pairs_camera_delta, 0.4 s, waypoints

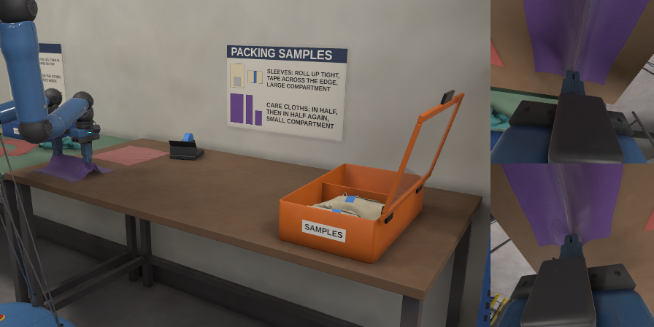R -610 -17 1910, 0 96 26, 55 -22 80, 2. L -762 -44 2011, 0 96 27, -55 23 -81, 2. Base. Camera 560, 0 -96 -27

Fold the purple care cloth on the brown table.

R: position x=+1 y=-42 z=-10 rotation rx=-0.3 ry=+0.0 rz=+0.1 grip=-2 | L: position x=+1 y=-42 z=-11 rotation rx=+0.0 ry=+0.0 rz=+0.2 grip=-2 | base forward=+0 left=-1 turn_left=+0.0
